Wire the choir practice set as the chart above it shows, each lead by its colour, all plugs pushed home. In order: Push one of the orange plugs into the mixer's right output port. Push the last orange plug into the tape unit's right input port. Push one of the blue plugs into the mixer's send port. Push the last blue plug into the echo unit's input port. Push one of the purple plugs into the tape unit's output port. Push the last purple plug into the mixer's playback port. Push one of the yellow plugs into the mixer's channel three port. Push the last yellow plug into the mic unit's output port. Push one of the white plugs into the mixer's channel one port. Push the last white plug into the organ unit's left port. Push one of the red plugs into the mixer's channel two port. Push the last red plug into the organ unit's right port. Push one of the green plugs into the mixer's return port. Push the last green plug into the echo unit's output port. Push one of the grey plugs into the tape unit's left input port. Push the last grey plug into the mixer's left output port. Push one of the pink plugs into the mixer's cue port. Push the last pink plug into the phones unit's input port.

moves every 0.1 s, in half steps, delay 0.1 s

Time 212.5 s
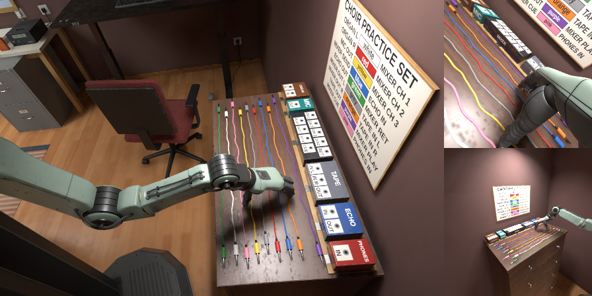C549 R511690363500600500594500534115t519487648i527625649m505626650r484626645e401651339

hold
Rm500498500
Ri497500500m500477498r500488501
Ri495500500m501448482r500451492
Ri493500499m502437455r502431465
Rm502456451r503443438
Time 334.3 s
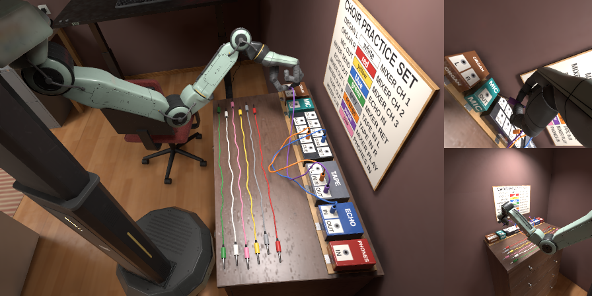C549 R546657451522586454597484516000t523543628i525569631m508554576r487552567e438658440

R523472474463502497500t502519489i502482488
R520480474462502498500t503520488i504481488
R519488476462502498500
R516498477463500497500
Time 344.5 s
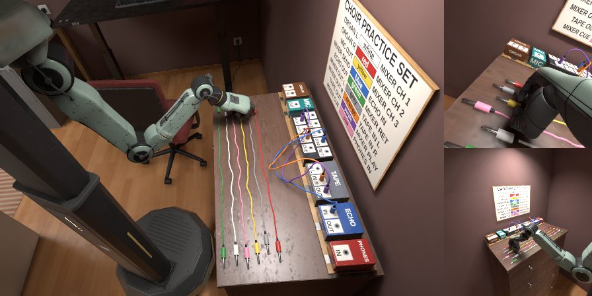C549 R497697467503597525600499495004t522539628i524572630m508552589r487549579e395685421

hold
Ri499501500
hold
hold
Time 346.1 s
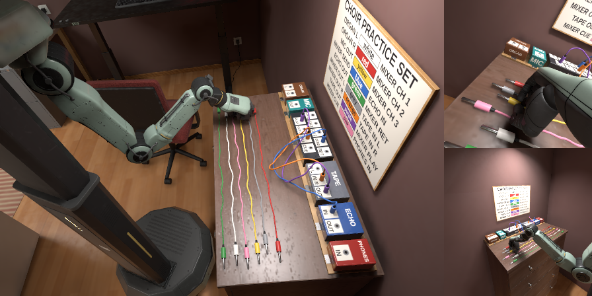C549 R497698467503597526600499495000t523543628i524569630m508552586r487549576e395685421

Rm500500496r500500497
Rm500500496r500501497
hold
Ri504480488m501500496r500501497
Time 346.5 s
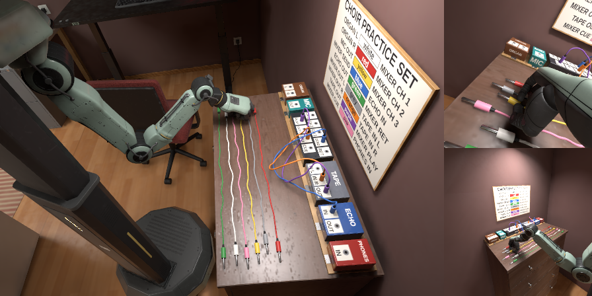C549 R497698467503597526600499495000t524544628i525569630m508552581r487549572e395685421

hold
R500492500m500501498r500501497
R499482502
R501476516
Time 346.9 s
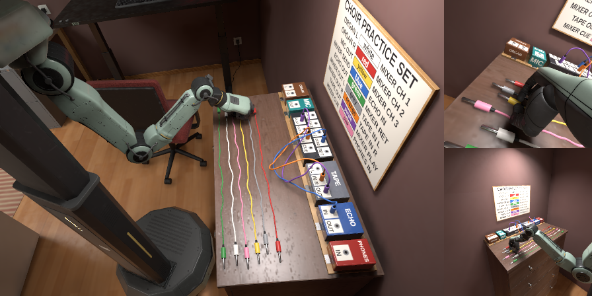C549 R497698467503597526600499495000t523544628i524569631m508553577r487550569e395685421

R502474530
R502472539
R501474541
R503474542
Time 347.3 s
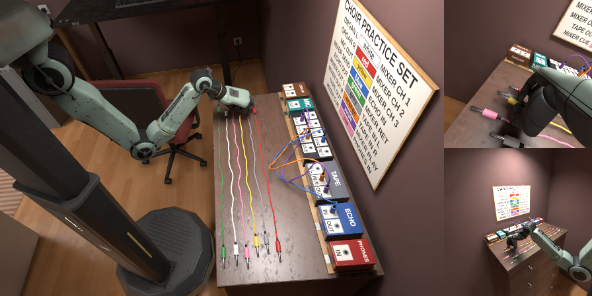C549 R497692472503597526600499494000t523544628i524569631m508553576r487551568e399684424

R503472538
R504458522501496498500
R506446501497494496500
R517432484491488491500
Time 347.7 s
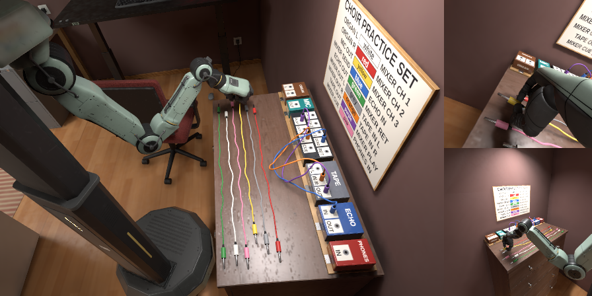C549 R498685480503597526600498496000t523544628i524569631m508553576r487551568e404681429

R527426474488480485500
R534438470485476481500
R535452468483474480500
R535460467483476480500
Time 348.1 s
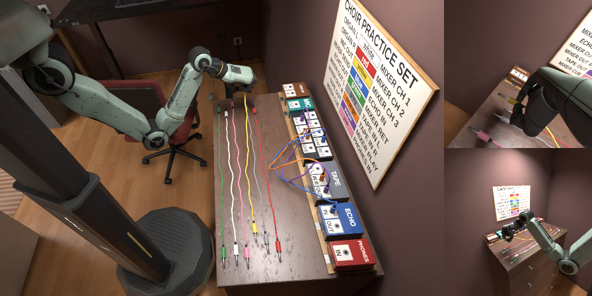C549 R504670475511598518599488510000t523544628i524569631m508553576r487551568e412678431

R535466467483476480500
R538470466483476480500
R539470464483476480500
R542470463482476477500
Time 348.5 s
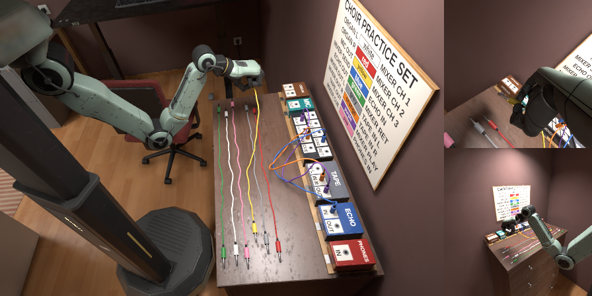C549 R512662467523597508592476531000t523544628i524569631m508553576r487551568e417676428

R543470461482478477500
R543470461482480477500
R545470461482478477500
R546470459482478477500
